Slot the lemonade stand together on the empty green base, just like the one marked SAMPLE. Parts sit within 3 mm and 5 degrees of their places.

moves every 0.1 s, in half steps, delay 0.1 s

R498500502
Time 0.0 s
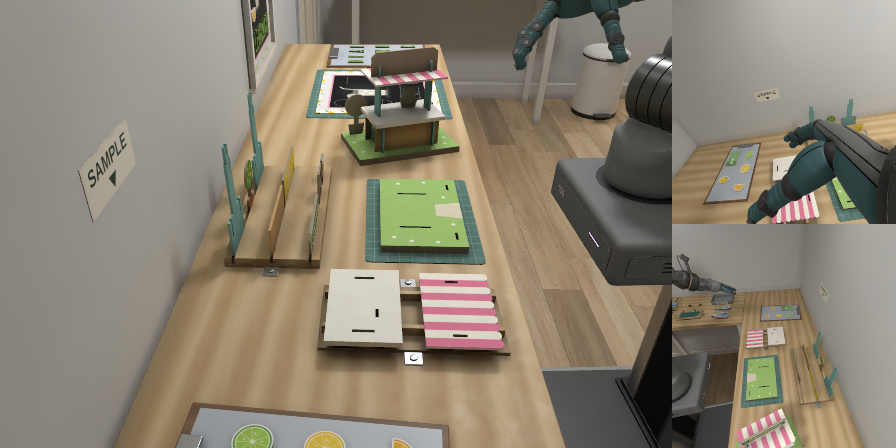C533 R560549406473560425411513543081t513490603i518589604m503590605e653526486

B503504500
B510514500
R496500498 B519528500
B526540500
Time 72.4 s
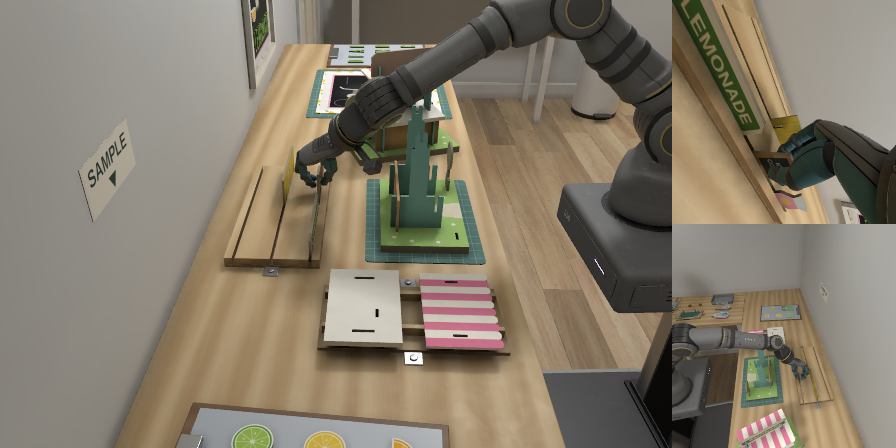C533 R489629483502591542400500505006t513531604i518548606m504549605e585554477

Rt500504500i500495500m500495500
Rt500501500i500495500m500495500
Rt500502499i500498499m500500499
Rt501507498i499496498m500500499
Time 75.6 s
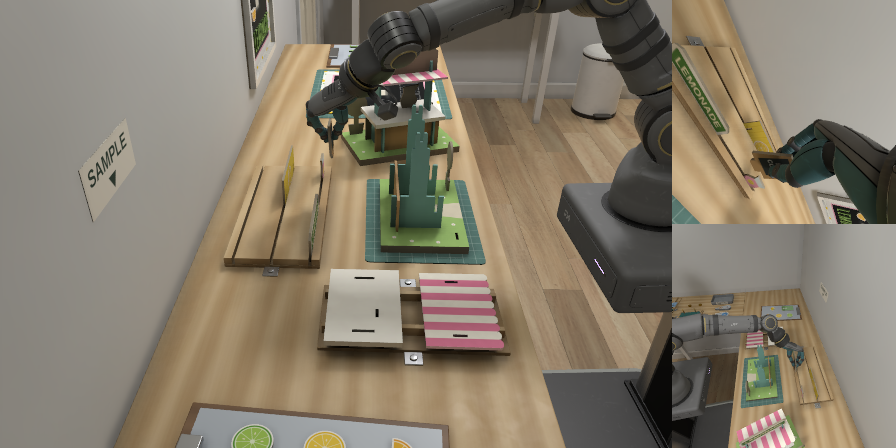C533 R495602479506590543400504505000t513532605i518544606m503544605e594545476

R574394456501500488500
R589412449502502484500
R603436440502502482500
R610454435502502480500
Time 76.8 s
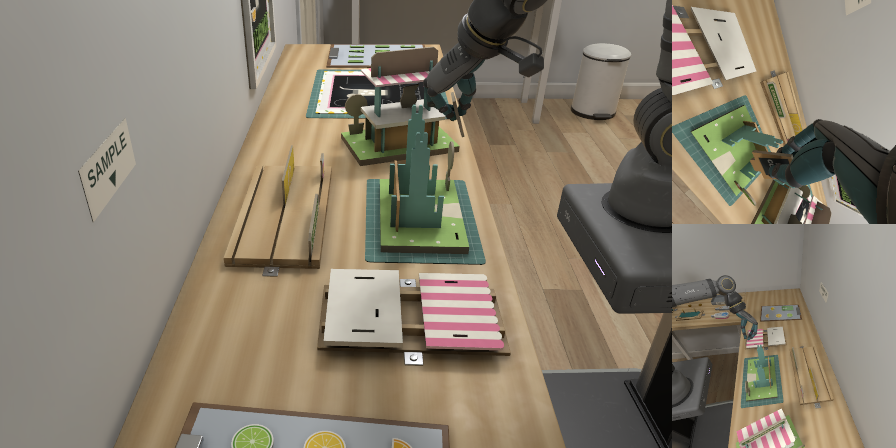C533 R542585451530584545405531506000t513532605i518544606m503544605e621534467

R511636493
R504640498
R500636500i499492497m501496497
R500628500
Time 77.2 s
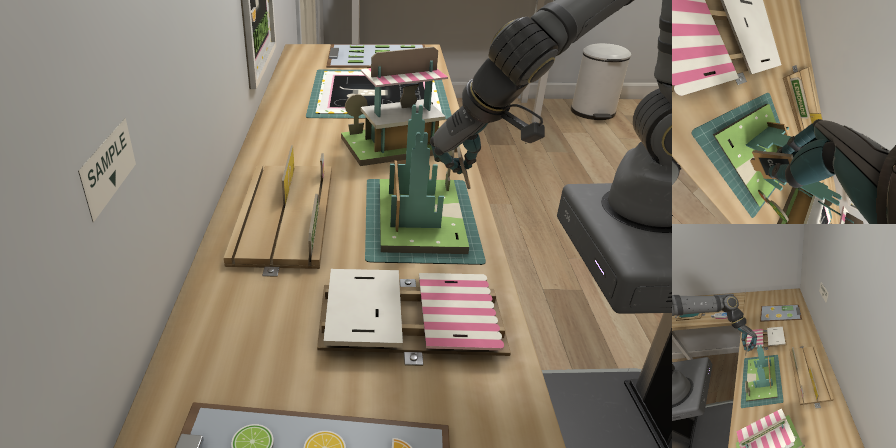C533 R545607449532583546406532507000t513532605i518544606m503544605e619534467

R500606502
R500580502
R500548502
hold
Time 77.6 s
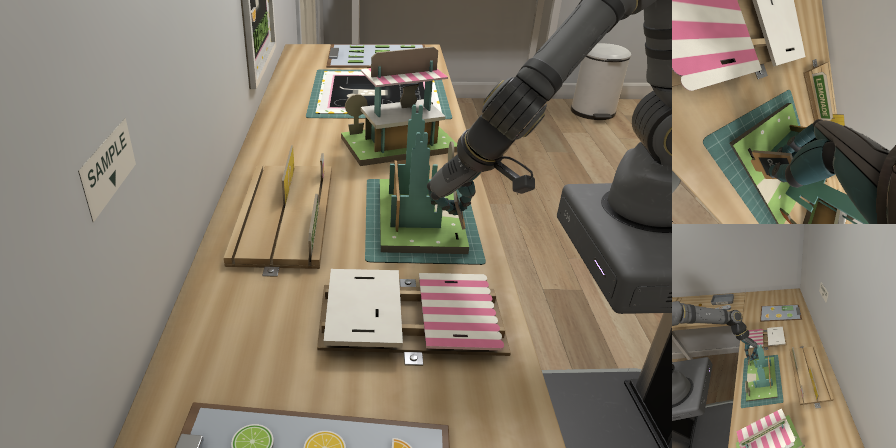C533 R545623449532583545406532507000t513532605i518544606m504544605e612536467

hold
hold
hold
hold
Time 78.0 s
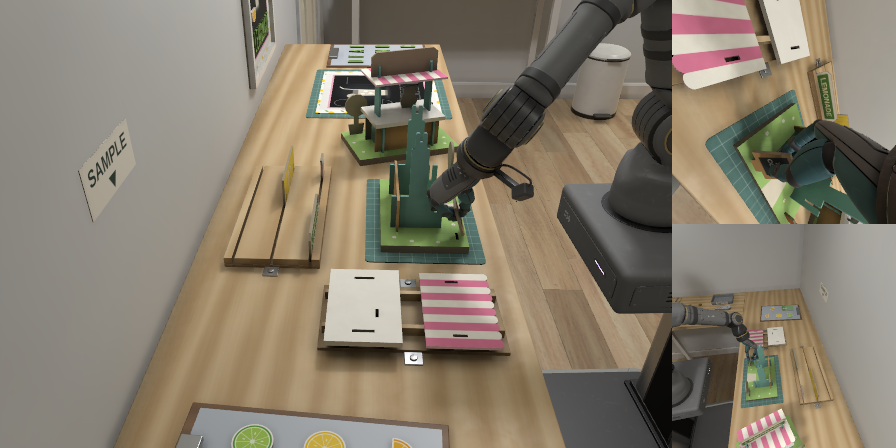C533 R545625449531583545405532507000t513532605i518544606m504544605e610537467

R500500500500500498500
hold
hold
hold
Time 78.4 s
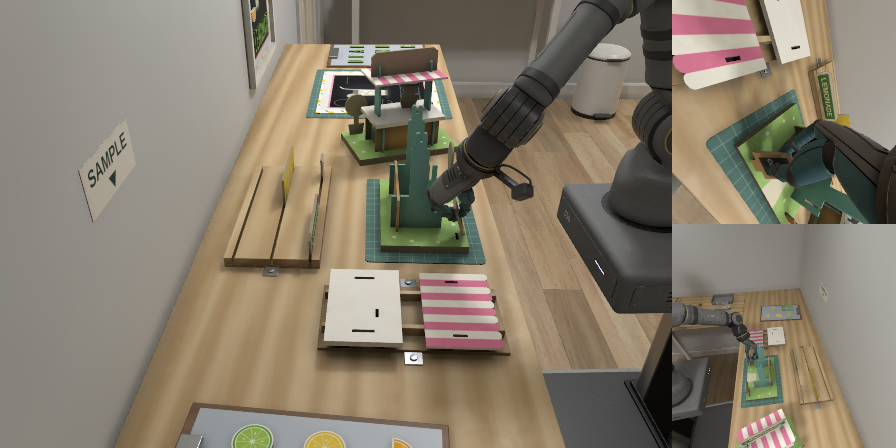C533 R545625449532583545406533507000t513532605i518544606m504544605e610537467

R498498502
hold
hold
hold
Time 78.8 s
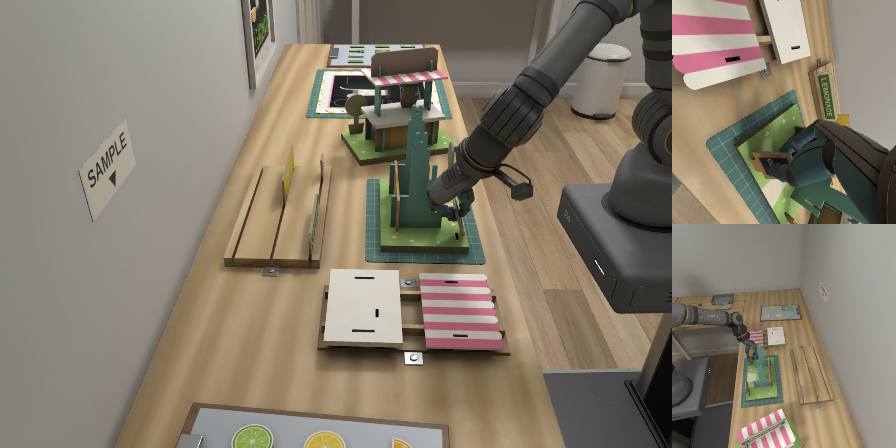C533 R545625449532583545406533507000t513532605i518544606m504544605e610537467

hold
hold
R498500500498498498500
R498502500496498498500
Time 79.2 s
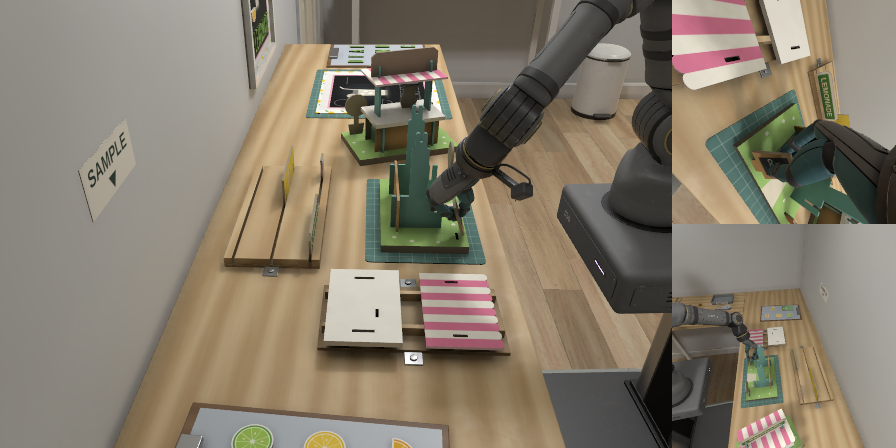C533 R545625449532583545406533507000t513532605i518544606m504544605e610537467

R496504500494496497500
R496504502491496495500
R496504502491496495500
R496502500491496495500
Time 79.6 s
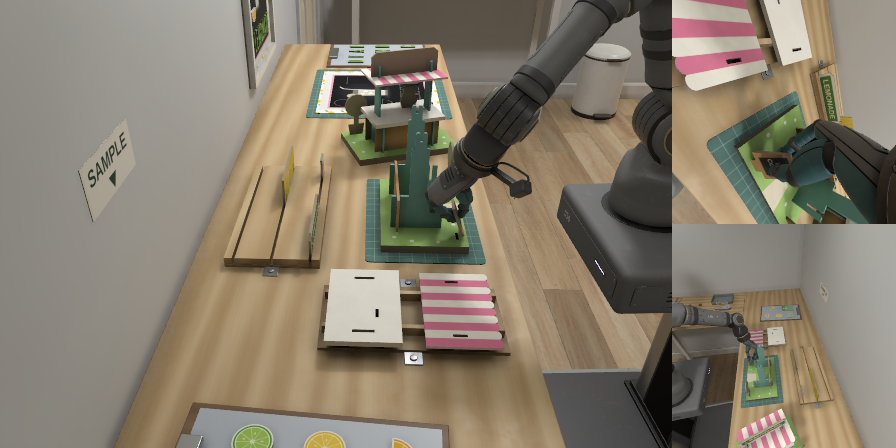C533 R545626449533584543406535504000t513532605i518544606m504544605e610537468

R494502501
R490504501
R486506501
R484506502
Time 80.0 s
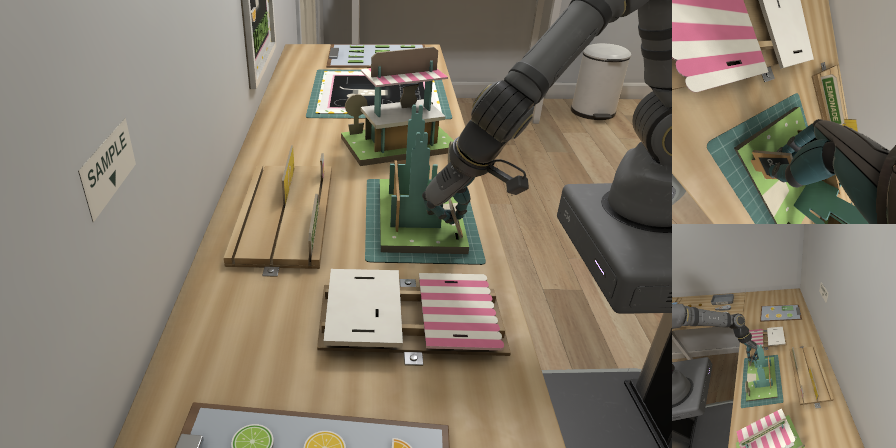C533 R544626449534585541407536501000t513532605i518544606m504544605e609537469

R486506501
R490504503500500502500
R498502502500500516500t500512496m500497499
R508500501501500532500
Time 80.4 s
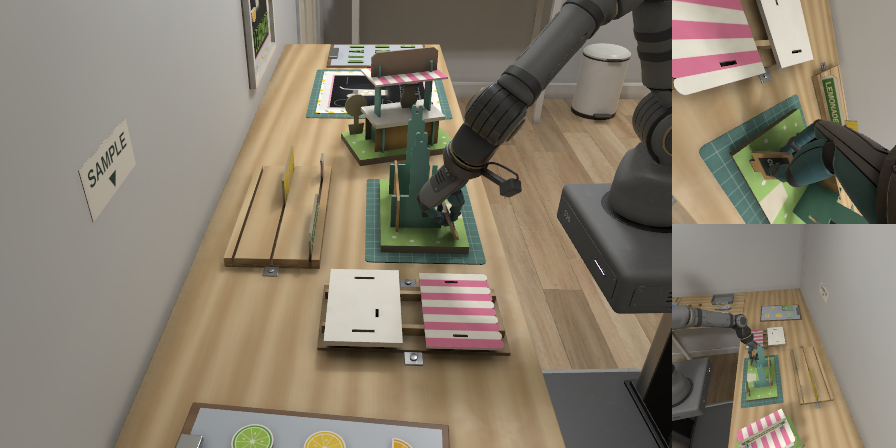C533 R542627449533585541407536501000t513532605i518544606m504545605e607538469

R518498500500500544500
R522496500501500548500
R522498500501500550500t502511496m500495498
R520500500501500548500
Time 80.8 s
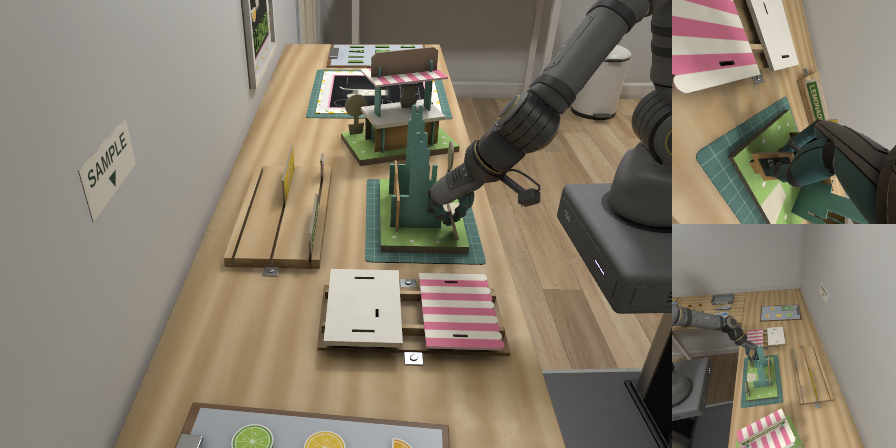C533 R543627449513590542401514502000t512533605i518544606m503545605e615535467

R516502498502500536500
R508502499500500520500
hold
hold
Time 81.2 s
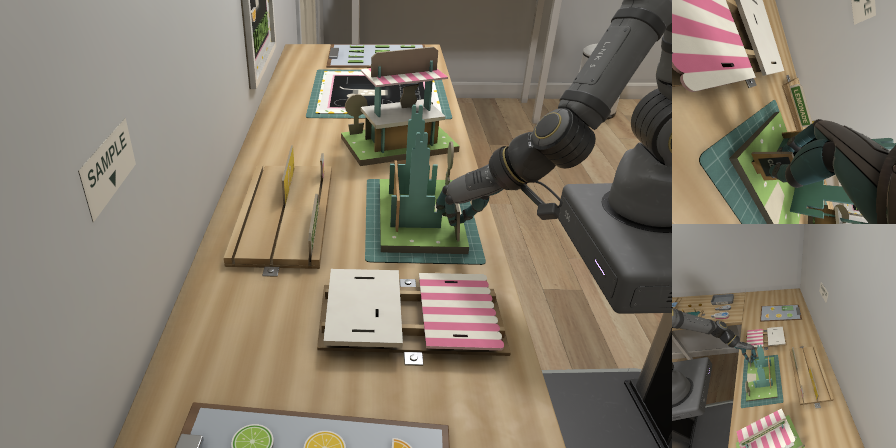C533 R545628448496590543400495502000t513533604i518544606m503545606e621534466

hold
hold
hold
hold
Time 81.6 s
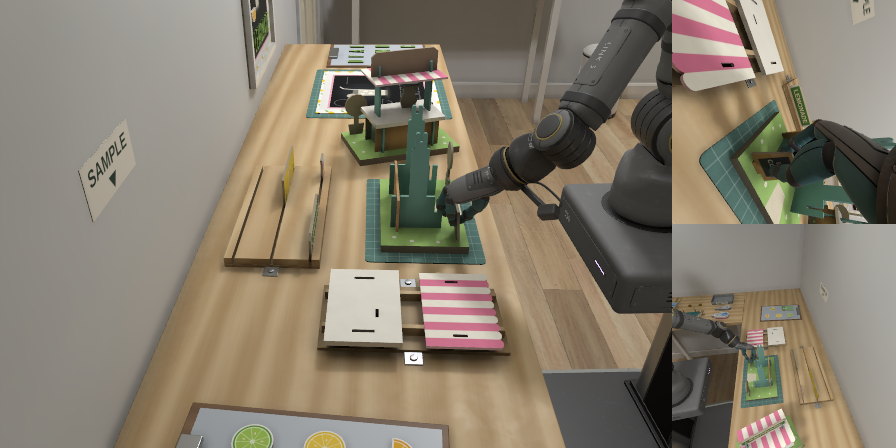C533 R545628448496590543400494502000t513533604i518544606m503545606e621534466

R498500502
hold
hold
hold
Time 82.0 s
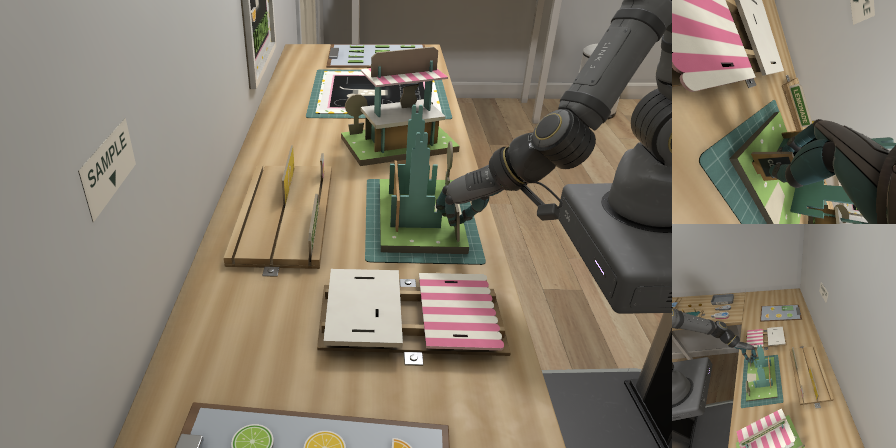C533 R545628448496590543400494502000t513533604i518544606m503545606e621534466

R500502502500500502500m501494497
R500502502500500504500
R500504502501500506500
hold
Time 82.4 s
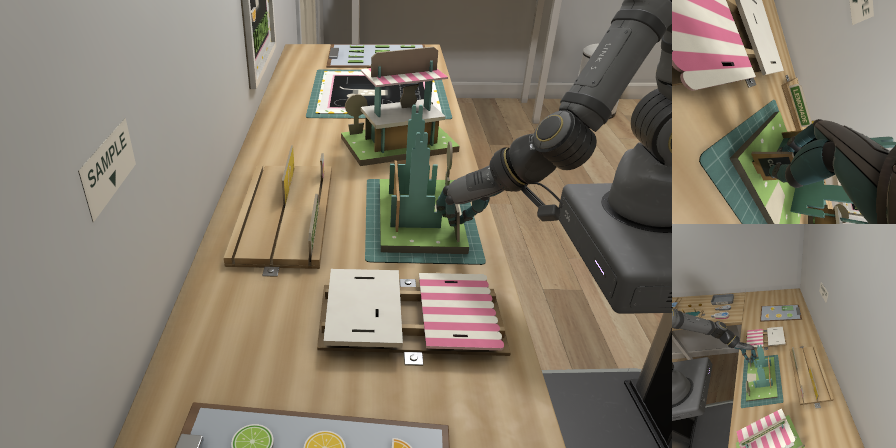C533 R545628449495590543400493502000t513533605i518544606m504545605e621534466

R500504500500498504500
R500502500500498504500
R502504500501498506500
hold
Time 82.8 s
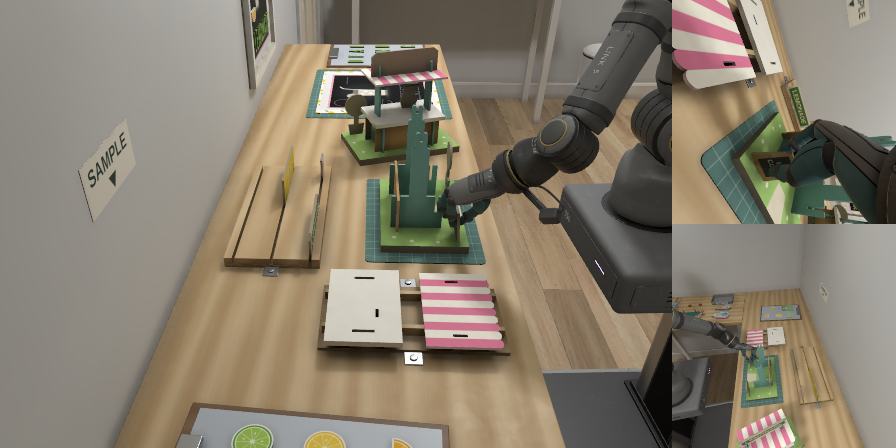C533 R545628448492590543400491501000t513532605i518544606m504545605e621534465

R500502500501500506500
R500502500
R500502502500500504500
R500502502
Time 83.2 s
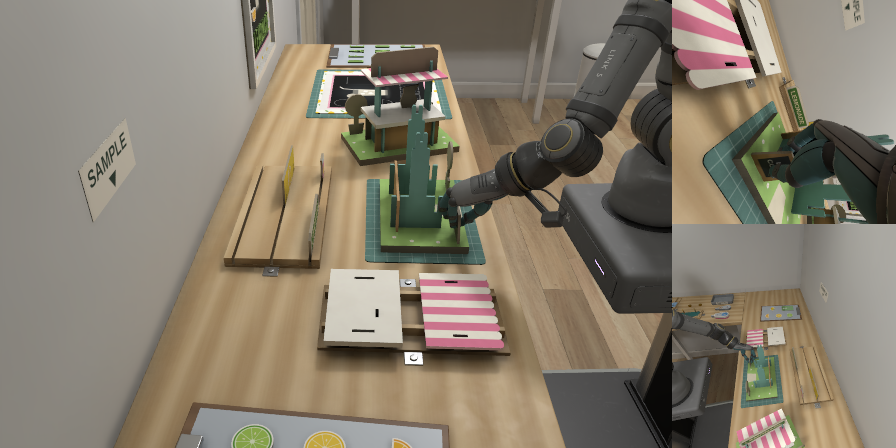C533 R546629448489589544401488501000t513532605i518544606m504545605e621534465

Rt501509497i499494498m500496498
Rt500503499i500498499m500499499
Rt500499500i500501500m500501500
R498502502t500499500i500501500m500501500
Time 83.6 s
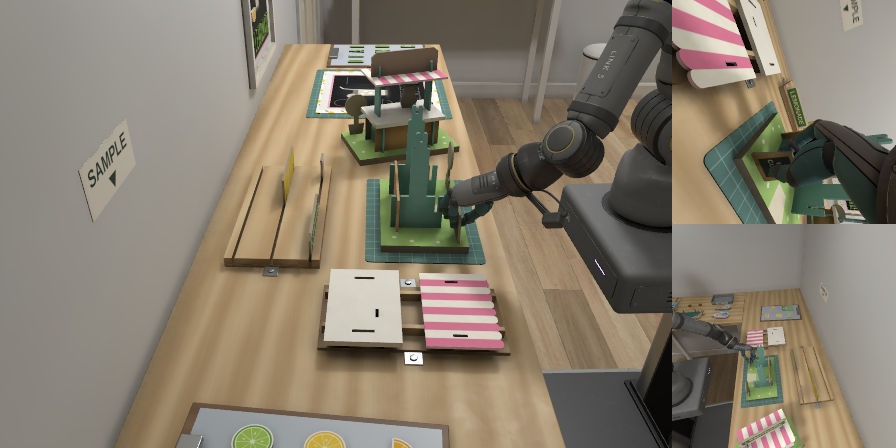C533 R546629448489589544401487501000t512532605i518544606m504545605e621534465

Rt500498500i500502500m500502500
Rt500498500i500502500m500503500
Rt500494500i500507500m500506500
hold
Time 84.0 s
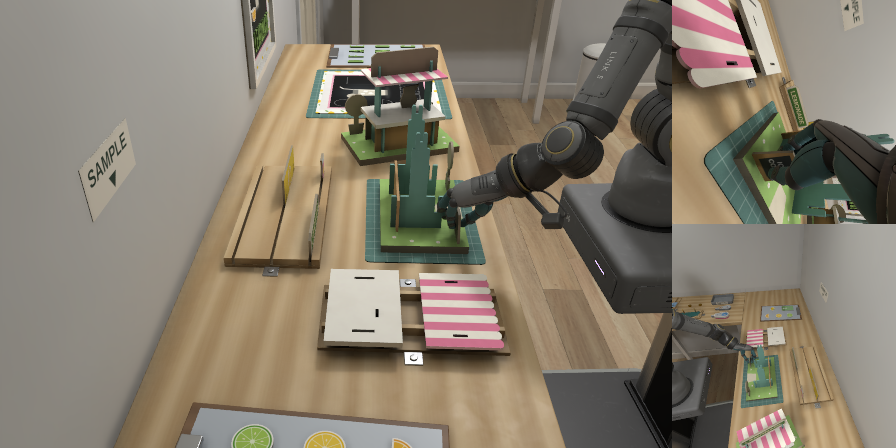C533 R546629448489589544401487501005t512529605i518547606m504548605e620534465

Rt501497500m500504500
hold
hold
Ri500500499
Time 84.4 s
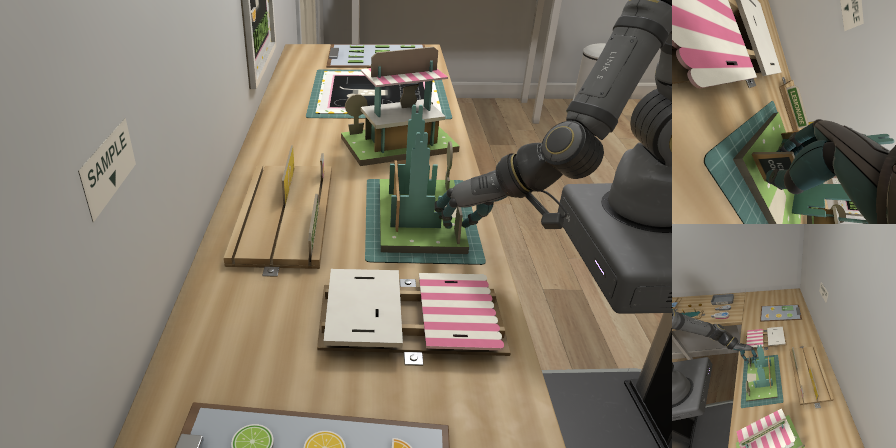C533 R546629448489589544401487501015t513525605i518552606m504553605e620534465

hold
hold
hold
R501482492t500498500i500503500m500503500
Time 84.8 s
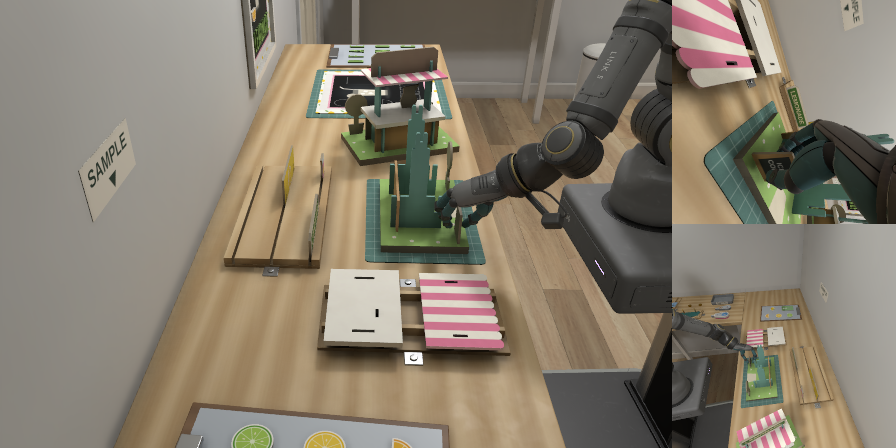C533 R546629448489589544401487501015t513525605i518552605m504553605e620534465

R504462483
R506434475t500498500
R503414474
R492392485498500500500
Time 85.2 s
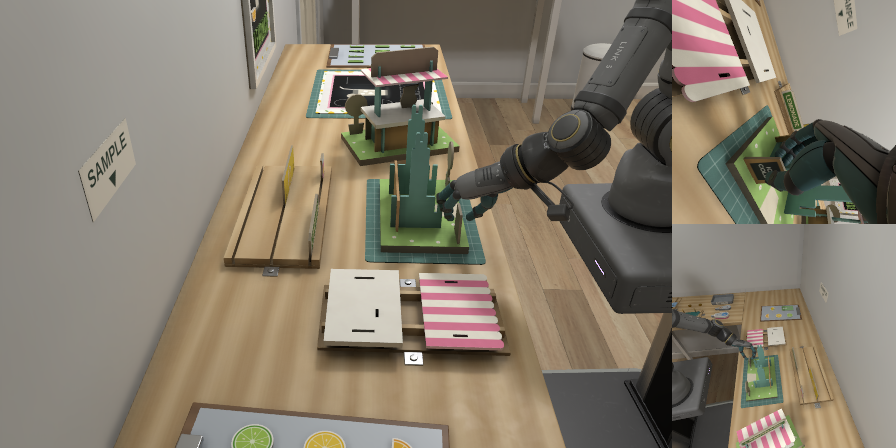C533 R546623446489589544401487501019t513524605i518555605m504555605e624533465

R480376500
R469366515496500498500
R464362522496500498500
R458362526494500497500
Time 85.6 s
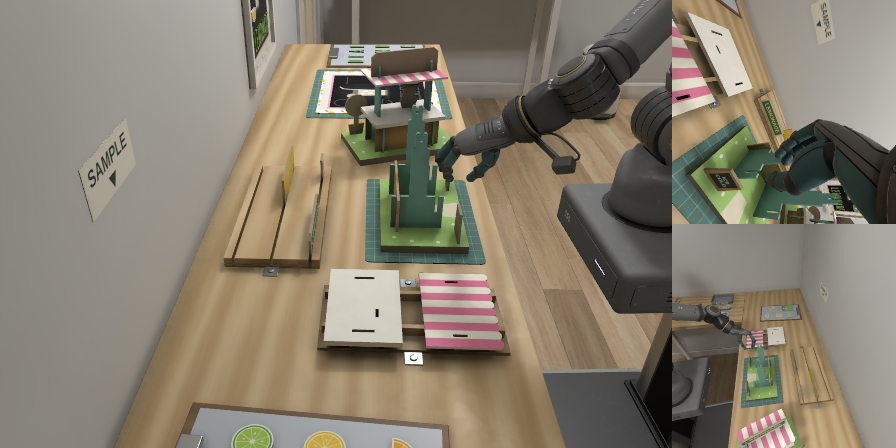C533 R543603445489590542401487501020t513523605i518555605m504556605e635533466

R453370533494500497500
R432396545490500497500
R411432559488500497500
R396482569485500495500
